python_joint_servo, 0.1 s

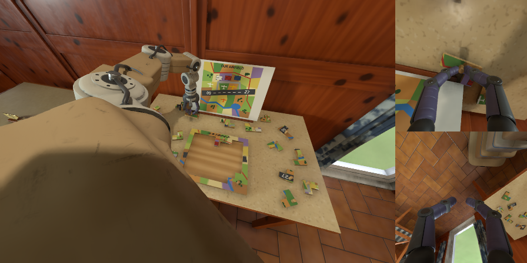R joints 143 50 -121 120 -84 32 64, 320 -341 318, 0 0 -100, 0 100 0, 18, tips 0 -17 146, 0 17 147. L joints 69 64 -89 49 -69 5 48, 338 615 32, 0 0 -100, -88 47 0, 7, tips 0 12 145, 0 -11 146. Torso joints 531. Base. Head 59 51. Camera 58 67 614, 32 54 -78, 86 -51 0
right.servo_j([2.487, 0.866, -2.114, 2.102, -1.458, 0.564, 1.112])
right.gripper.move(0.018)
right.move_thumb(0.000, -0.017, 0.146)
right.move_index(0.000, 0.017, 0.147)
left.servo_j([1.198, 1.114, -1.552, 0.848, -1.207, 0.091, 0.832])
left.gripper.move(0.007)
left.move_thumb(0.000, 0.012, 0.145)
left.move_index(0.000, -0.011, 0.146)
torso.move(0.531)
base.move(0.000, 0.000, 0.000)
head.move(1.037, 0.895)

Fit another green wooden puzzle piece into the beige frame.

right.move_thumb(0.000, -0.018, 0.146)
left.servo_j([1.261, 1.160, -1.535, 0.927, -1.282, 0.057, 0.826])
left.gripper.move(0.000)
left.move_thumb(0.000, 0.003, 0.142)
left.move_index(0.000, 0.003, 0.140)
